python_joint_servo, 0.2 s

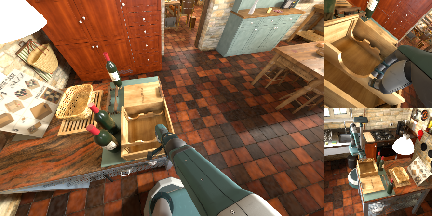R joints -96 4 136 0 11, -7 444 1077, -13 6 -99, 6 100 6, 3, tips 16 37 124, 21 55 125, 4 55 124. Torso joints 701. Base. Head 75 55. Camera -41 243 1642, 15 55 -82, 97 -26 0
arm.servo_j([-1.673, 0.068, 2.369, -0.007, 0.199])
arm.gripper.move(0.003)
arm.move_thumb(0.016, 0.037, 0.124)
arm.move_index(0.021, 0.055, 0.125)
arm.move_middle(0.004, 0.055, 0.124)
torso.move(0.701)
base.move(0.000, 0.000, 0.000)
head.move(1.307, 0.961)

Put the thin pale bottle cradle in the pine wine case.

arm.servo_j([-1.676, 0.102, 2.364, -0.017, 0.200])
arm.gripper.move(0.000)
arm.move_thumb(0.018, 0.054, 0.118)
arm.move_index(0.020, 0.043, 0.120)
arm.move_middle(0.004, 0.051, 0.122)
head.move(1.304, 0.960)
